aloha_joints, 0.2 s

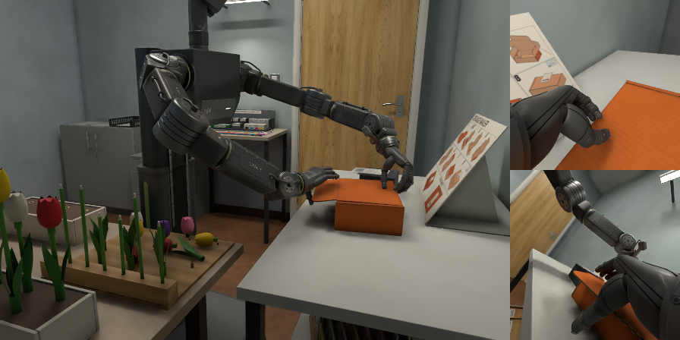R joints 65 41 -107 92 42 28 29, 482 -6 113, 15 73 -67, 32 61 73, 81, tips 13 -10 103, 17 89 104, 3 89 105, -10 90 102, -24 88 86. L joints 71 16 -81 52 83 -39 24, 681 15 137, -11 -42 -90, -97 25 0, 22, tips 15 -17 104, 17 -48 104, 3 -54 106, -11 -48 103, -24 -48 92. Torso joints 728. Base. Camera 819 -1019 413, -47 85 -23, 88 48 0
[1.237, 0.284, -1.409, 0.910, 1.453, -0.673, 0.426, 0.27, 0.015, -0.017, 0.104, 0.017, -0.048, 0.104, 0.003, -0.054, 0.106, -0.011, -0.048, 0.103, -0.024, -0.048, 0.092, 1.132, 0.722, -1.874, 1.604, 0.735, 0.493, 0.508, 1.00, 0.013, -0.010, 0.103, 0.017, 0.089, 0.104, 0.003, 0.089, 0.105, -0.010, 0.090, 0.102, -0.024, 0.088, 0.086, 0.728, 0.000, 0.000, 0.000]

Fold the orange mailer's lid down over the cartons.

[1.230, 0.283, -1.411, 0.908, 1.450, -0.665, 0.425, 0.08, 0.013, -0.021, 0.104, 0.017, -0.048, 0.104, 0.003, -0.049, 0.104, -0.010, -0.046, 0.102, -0.024, -0.048, 0.092, 1.145, 0.784, -1.821, 1.735, 0.785, 0.329, 0.477, 0.99, 0.012, -0.009, 0.104, 0.018, 0.089, 0.105, 0.004, 0.089, 0.105, -0.010, 0.090, 0.102, -0.024, 0.088, 0.086, 0.727, 0.000, 0.000, 0.000]
